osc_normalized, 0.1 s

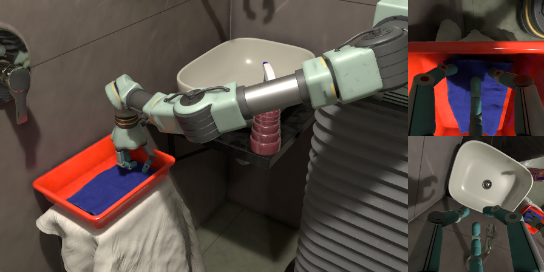R 591 -198 1166, 0 0 -100, 0 100 0, 30, tips 0 -23 147, 20 12 147, -20 12 147. L 610 365 717, 4 -3 -100, -85 -52 -2, 44, tips 0 34 147, 41 -24 147, 7 4 132. Camera -185 1056 1482, 52 -66 -54, -79 -61 -1

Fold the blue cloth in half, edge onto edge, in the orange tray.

[0.000, 0.000, 0.000, 0.000, 0.000, 0.000, 0.57, 0.000, 0.000, 0.000, 0.000, 0.000, 0.000, 0.000, 0.000, 0.000, 0.030, 0.007, 0.016, 0.010, 0.043, 0.006, 0.39, 0.000, 0.000, 0.000, 0.000, 0.000, 0.000, 0.000, 0.000, 0.000]
